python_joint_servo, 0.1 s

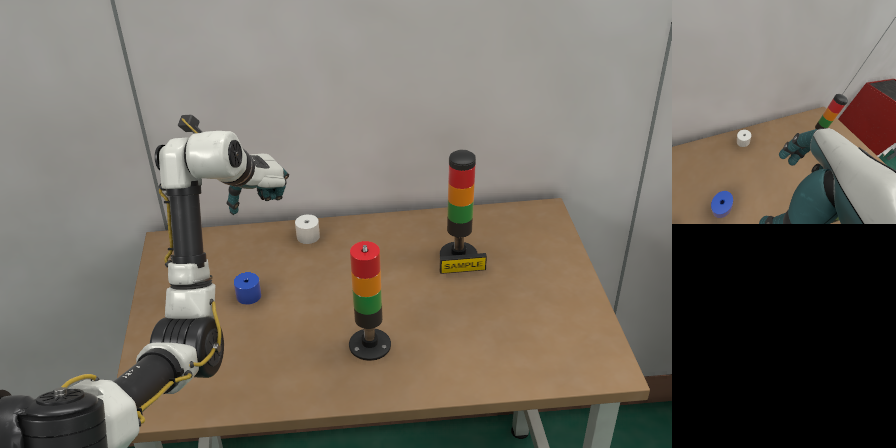R joints 61 16 90 -2 -108 44, 608 -374 1139, 25 20 -95, 65 -76 1, 70, tips 15 4 124, 24 89 126, 6 89 125, -10 41 65, -22 39 59. Torso joints 325. Base. Camera -618 -554 2021, 79 2 -61, -2 -100 -6
arm.servo_j([1.058, 0.283, 1.572, -0.033, -1.894, 0.763])
arm.gripper.move(0.070)
arm.move_thumb(0.015, 0.004, 0.124)
arm.move_index(0.024, 0.089, 0.126)
arm.move_middle(0.006, 0.089, 0.125)
arm.move_ring(-0.010, 0.041, 0.065)
arm.move_little(-0.022, 0.039, 0.059)
torso.move(0.325)
base.move(0.000, 0.000, 0.000)

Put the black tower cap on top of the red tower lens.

arm.servo_j([1.026, 0.187, 1.541, -0.036, -1.836, 0.641])
arm.move_index(0.024, 0.090, 0.126)
arm.move_ring(-0.010, 0.041, 0.066)
arm.move_little(-0.021, 0.039, 0.059)
